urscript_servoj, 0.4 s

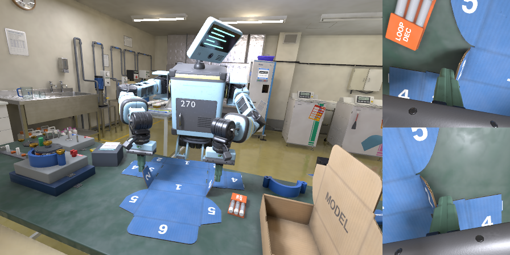R joints 98 19 -98 60 89 -78 41, 594 -157 64, 0 -1 -100, 0 -100 1, 0. L joints 78 15 -55 61 53 -99 35, 594 161 65, 0 0 -100, 0 -100 0, 0. Torso joints 487. Base. Camera 1256 126 449, -96 -12 -27, -14 99 6
servoj([1.7104, 0.3333, -1.7095, 1.0499, 1.5551, -1.3665, 0.7237]) # right
rq_move(255) # right
servoj([1.3549, 0.2649, -0.9579, 1.0674, 0.9302, -1.7208, 0.6112]) # left
rq_move(255) # left
set_torso([0.487])
set_base([0.000, 0.000, 0.0000])

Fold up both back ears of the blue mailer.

servoj([1.6873, 0.2439, -1.6665, 1.0008, 1.5549, -1.3478, 0.7580]) # right
servoj([1.3624, 0.1636, -0.9433, 1.0015, 0.9252, -1.6881, 0.6423]) # left
set_base([0.000, 0.000, -0.0002])
